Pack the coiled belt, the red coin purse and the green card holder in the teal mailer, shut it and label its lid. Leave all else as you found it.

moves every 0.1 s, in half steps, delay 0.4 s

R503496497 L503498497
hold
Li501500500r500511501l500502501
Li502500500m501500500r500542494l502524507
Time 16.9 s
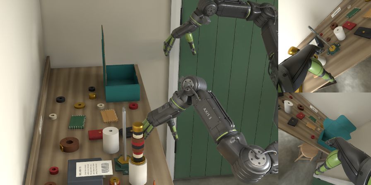C527 R544679693499600499400499497096t515488623i521606624m504606625r487607622l472604602e638646720 L516703564500600500600500502096t515512623i521394624m504394625r487393622l472396602e579690508

Lm502500500r502564467l506554496
Li502500500r503553448l507562468
Lr502526452l504540454
Ll502514464
hold
Rt500501500i500499500m500499500r500499500l500499500 Lt500499500i500501500m500501500r500499497l501499493
R503492494500498503500t500512501i500488501m500488500r500488500l500491505 L510494499500498500500t500495501i500508501m500505500
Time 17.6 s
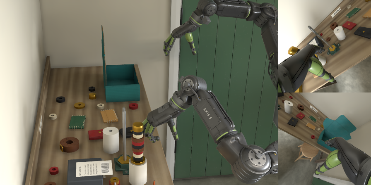C527 R544679693499600499400499497096t515488623i521606624m504606625r487607622l472604602e638646720 L516703564500600500600500502096t515512623i523395624m506394625r490460582l478458588e579690508

R506486489498494507500t500511501i500487501l500492504 L523488498500492500500
R514498474497490514500t500515501i500486501m500488500r500489500 L544486498501486499500t500493501i500506501m500505500l500500499
R519524456495486521500t500513500i500488500m500488500r500489500l501490504 L568492497501482499500i500502500m500505500e509484478
R519554444493482525500t500513500i500488500m500488500r500488500l500487502 L576496500500480500500t500494501i500502500m500502500e515466472
R518572440493480525500t500512500i500490500m500488500r500488500l500487501 L569494502499480501500t500485502i500508501m500507501r500500498l501500498e515458475
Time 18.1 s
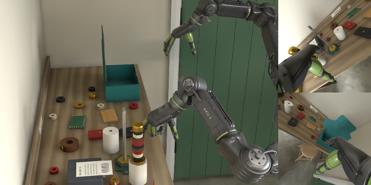C527 R544678692497600498400497495084t515497624i521595625m504597625r487597622l472598606e639647721 L518702564501600500600499505094t515508624i524401625m506398625r490460566l479461560e579690507

R515574445491482522500t500512500i500489500m500488500r500488500l500490500 L549498504500484500500t500499500i500499500m500502500r500501500l501500500e511466485
R512566457492486518500t500510500i500495500m500489500r500489500l500497499 L527506503500490500500t500503499i500498500r500500501e506482492
R509558462494486517500t500502500i500494500m500495500r500495500l500495500 L511510500500494500500r500500501l500500501e501492499
R509562459494484517500t500502500m500496500r500496500e465688500 L507508499e503496500
R510572458491484519500t500502500i500496500m500499500e478700476 L504504499501498499500
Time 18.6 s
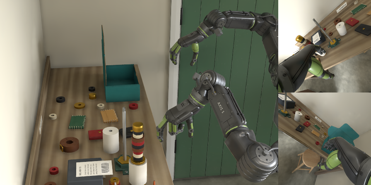C527 R548692678477597491405476481049t515515624i521579626m504580625r488581622l473580609e643668730 L535701564499600500598500522075t515496626i524407626m506405626r490460565l479461558e582683502

R515584457489482521500t500500499i500499500e512682459
R519588453486480523500t500507499i500496499m500498499e542660445
R522586450483480523500t500501500i500500499m500499500e565634438
R526582449481480523500i500501500
R532576446481480523500
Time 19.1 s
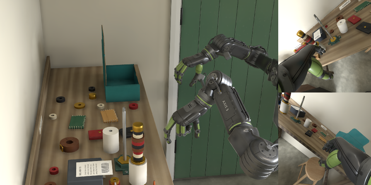C527 R549708668464591480413460471037t515520624i521572626m504573625r488573622l473575609e638714727 L536703565500600500597500525085t515503624i524403626m506403625r490460566l479461559e583682502

R538568446479484522500
R539558448481488518500t500499500
R536550456487492509500
R527542467493496504500
R516534479496500501500
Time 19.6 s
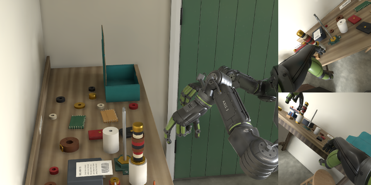C527 R556731652450575457432435466035t515522624i521573625m504572625r488573622l473575609e659741711 L536702565500600500597500525085t515503624i524403626m506403625r490460566l479461559e583681502

R509526489
hold
hold
hold
hold
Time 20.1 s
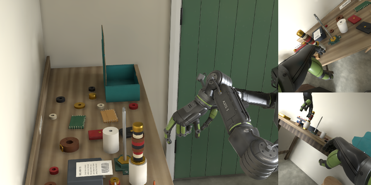C527 R563742645447569451436429470036t515521624i521573625m504572625r488573622l473575609e670744704 L537702565500600500597500525085t515503624i524403626m506403625r490460566l479461559e583681502

hold
R499498499 L500498497
hold
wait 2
B502497498
B506491494
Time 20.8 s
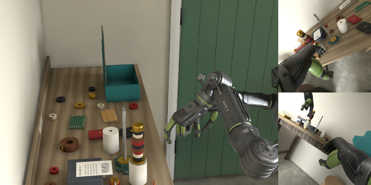C527 R562742645448569450436430470036t515521624i521573625m504572625r488573622l473575609e670744704 L537702564500600500597500525085t515503624i524403626m506403625r490460566l479461559e583681501

B511482489
B517473484
B521464479
B525457474
B529452471
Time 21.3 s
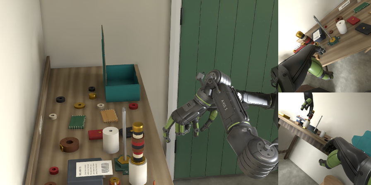C527 R561742651446569452435430471036t515521624i521573625m504572625r488573622l473575609e669744707 L533702571500600501597500523085t515503624i524403626m506403625r490460566l479461559e579681506

B532448468
B533444466
B534441464
R501498501 B534441464
B534441464
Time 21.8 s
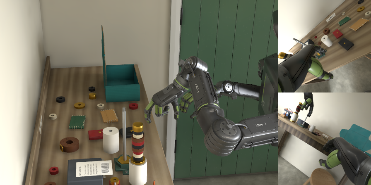C527 R552742682442569457433430477036t515521624i521573625m504572625r488573622l473575609e666744729 L517702605500600501599500514085t515503624i524403626m506403625r490460566l479461559e556681538

B533443466
B532446468
B529452470
B526458474
B522464478
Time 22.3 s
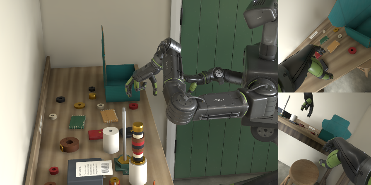C527 R546742727437569465430430486036t515521624i521573625m504572625r488573622l473575609e665744758 L501702656500600500600500500085t515503624i524403626m506403625r490460566l479461559e531681583

B517472483
B512481488
B507489493
L500498494
hold
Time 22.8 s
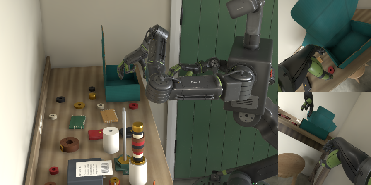C527 R545742760434569471429430493036t515521624i521573625m504572625r488573622l473575609e666744778 L494703694500600500600500491085t515503624i524403626m506403625r490460566l479461559e517681616

hold
hold
hold
hold
hold
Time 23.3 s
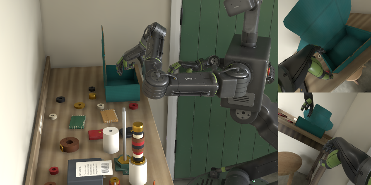C527 R545742762434569472429430493036t515521624i521573625m504572625r488573622l473575609e667744781 L493702695500600501600500490085t515503624i524403626m506403625r490460566l479461559e515682621

hold
R500496500
R500490500e500492500 L500490500e500492500
R499480499e500480500 L500480500e500480500
R500468497e500468500 L500468500e500468500
R501460499e500462500 L500460497e500462500
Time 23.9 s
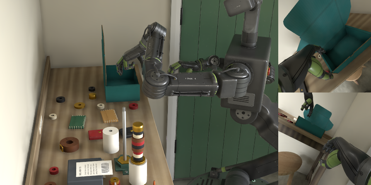C527 R545742762434569472429430493036t515521624i521573625m504572625r488573622l473575609e667744781 L493702696500600500600500490085t515503624i524403626m506403625r490460566l479461559e515681621

R500452500e499460499 L500452497e500458500
R499446499e497458500 L500446497e501452501
R499448499e499456501 L500450500e501452501
R501452499e499456501 L500452500e500454500
R501456499e500458500 L500458500e500458500
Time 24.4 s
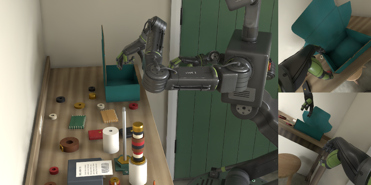C527 R545732762434569472429430493036t515521624i521573625m504572625r488573622l473575609e666736781 L493692696500600500600500490085t515503624i524403626m506403625r490460566l479461559e515673621

R500458497e500458500 L501458499e500460500
R499456499e500458500 L501456499e500460500
R500454500e500458500 L500454497e500456500
R501458499e501458499 L500458497e500458500
R501458499e500458500 L501458499e500458500
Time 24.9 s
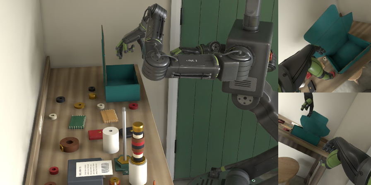C527 R545720762434569472429430493036t515521624i521573625m504572625r488573622l473575609e666725781 L493680696500600500600500490085t515503624i524403626m506403625r490460566l479461559e515661621

R500458497e500458500 L501458499e500460500
R501456499e500458500 L500458500e500458500
R501456499e500458500 L500458500e500458500
R501458499e500458500 L501456499e500460500
R499458499e500458500 L501458499e500460500
